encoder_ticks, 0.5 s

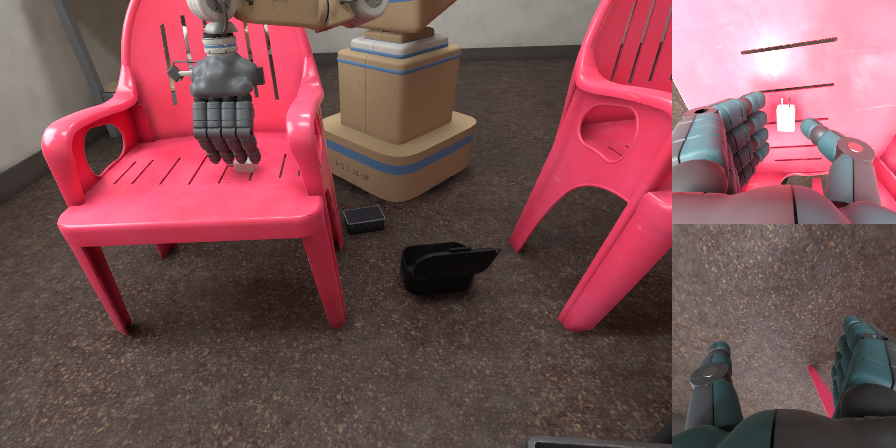R joints 50 15 72 14 -100 -80, 661 -243 302, 0 0 -100, 0 100 0, 156, tips 0 -96 181, 43 93 184, 14 93 184, -14 93 184, -43 93 184. L joints 77 21 45 16 -98 50, 791 258 432, 4 4 -100, -72 -69 -6, 49, tips 0 38 180, 43 -36 184, 14 -36 184, -14 -36 184, -43 -36 184. Torso joints 94. Camera 1092 953 743, -50 -63 -59, -76 65 -4
2621,2223,2864,2213,911,1134,156,0,-96,181,43,93,184,14,93,184,-14,93,184,-43,93,184,2920,2284,2555,2226,936,2618,49,0,38,180,43,-36,184,14,-36,184,-14,-36,184,-43,-36,184,94

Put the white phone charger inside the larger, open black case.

2621,2223,2864,2213,911,1134,156,0,-96,181,43,93,184,14,93,184,-14,93,184,-43,93,184,2915,2275,2509,2218,989,2611,50,0,39,180,43,-36,184,14,-36,184,-14,-36,184,-43,-36,184,94
